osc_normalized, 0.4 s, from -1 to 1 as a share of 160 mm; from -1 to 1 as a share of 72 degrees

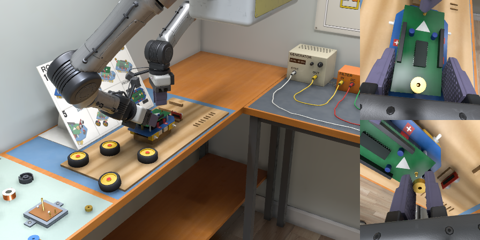R 345 -70 970, 0 -1 -100, 77 -63 1, 16. L 340 23 941, -1 -82 -58, -100 2 0, 63. Base. Camera -602 1199 1672, 51 -74 -44, -83 -56 -1

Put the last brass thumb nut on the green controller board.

[-0.022, 0.009, -0.070, -0.001, -0.002, 0.057, 0.85, 0.000, 0.000, 0.000, 0.000, 0.000, 0.000, -0.03, 0.000, 0.000, 0.000]
